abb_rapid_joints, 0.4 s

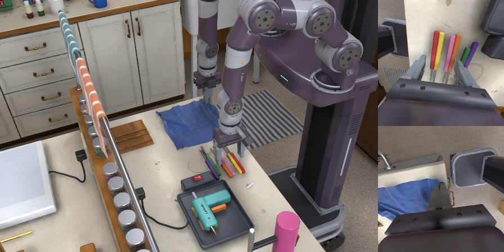R joints -5 20 55 103 -9 2 -77, 326 -168 822, 1 0 -100, -100 -2 -1, 2. L joints -5 40 24 108 0 8 -84, 388 158 828, -1 0 -100, 100 1 -1, 71. Torso joints 733. Base. Camera 823 1033 1780, -25 -72 -64, -93 36 -4
T_ROB_R: MoveAbsJ [-4.7,19.9,54.6,103.0,-8.8,1.8,-77.3], vmax, fine, tool0;
T_ROB_R: g_MoveTo 1.9;
T_ROB_L: MoveAbsJ [-5.4,40.0,24.2,108.4,-0.5,7.8,-83.7], vmax, fine, tool0;
T_ROB_L: g_MoveTo 71.1;
Set_torso [732.8];
Set_base [0.0,0.0,0.0];

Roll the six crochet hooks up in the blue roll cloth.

T_ROB_R: g_MoveTo 2.9;
T_ROB_L: MoveAbsJ [-5.1,40.4,24.4,108.3,-0.5,7.4,-83.4], vmax, fine, tool0;
Set_base [0.0,0.1,0.0];
